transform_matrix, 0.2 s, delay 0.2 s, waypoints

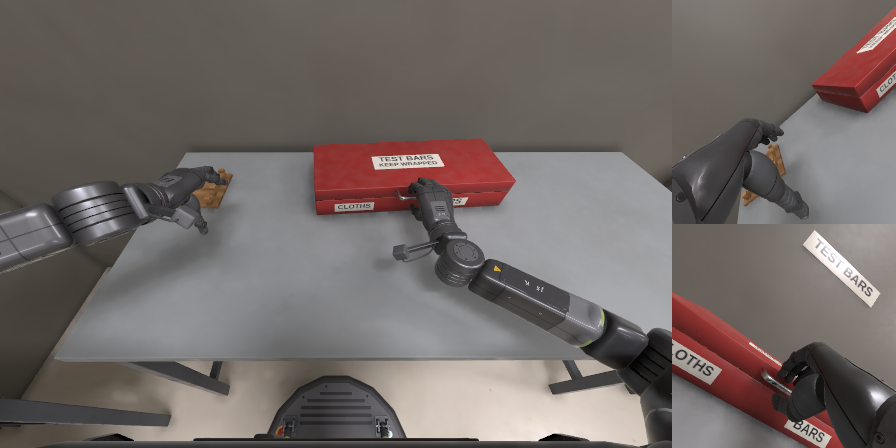R 540 -197 945, 76 5 -65, 64 5 76, 24, tips 15 28 124, 21 67 125, 4 68 125, -12 67 121, -28 68 110. L 466 271 1002, 33 -6 -94, -93 17 -34, 96, tips 15 12 123, 21 -106 124, 4 -106 126, -13 -107 122, -28 -102 103. Base. Head 0 49. Camera 82 1 1398, 64 0 -77, 0 -100 0
right matrix: -0.071 0.644 0.762 0.540 0.997 0.047 0.053 -0.197 -0.002 0.763 -0.646 0.945; gripper: 0.024; thumb: 0.015 0.028 0.124; index: 0.021 0.067 0.125; middle: 0.004 0.068 0.125; ring: -0.012 0.067 0.121; little: -0.028 0.068 0.110
left matrix: -0.177 -0.926 0.333 0.466 -0.984 0.165 -0.064 0.271 0.004 -0.339 -0.941 1.002; gripper: 0.096; thumb: 0.015 0.012 0.123; index: 0.021 -0.106 0.124; middle: 0.004 -0.106 0.126; ring: -0.013 -0.107 0.122; little: -0.028 -0.102 0.103
base: 0.000 0.000 0.000
head: 0.000 0.849

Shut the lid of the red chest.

right matrix: -0.069 0.656 0.751 0.520 0.998 0.048 0.049 -0.198 -0.004 0.753 -0.658 0.961; gripper: 0.035; thumb: 0.015 0.020 0.124; index: 0.021 0.073 0.125; middle: 0.004 0.073 0.125; ring: -0.012 0.073 0.122; little: -0.028 0.076 0.109
left matrix: -0.177 -0.926 0.333 0.467 -0.984 0.165 -0.065 0.271 0.005 -0.339 -0.941 1.002; little: -0.029 -0.105 0.102
base: 0.001 0.000 0.001
